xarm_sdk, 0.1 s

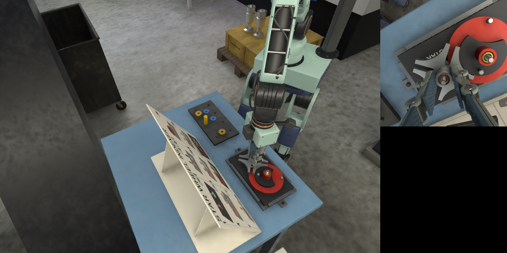R 489 104 945, 0 0 -100, 62 78 0, 25. Base. Camera 961 246 1655, -49 -43 -76, -59 80 -7
arm.set_servo_cartesian([488.5, 104.5, 944.9, -179.8, 0.2, 141.5])
arm.set_gripper_position(156)
base.move(0.0, 0.0, 0.0)

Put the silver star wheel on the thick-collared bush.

arm.set_servo_cartesian([488.5, 104.5, 943.9, -179.8, 0.2, 141.5])
arm.set_gripper_position(225)
base.move(0.0, -0.1, 0.0)
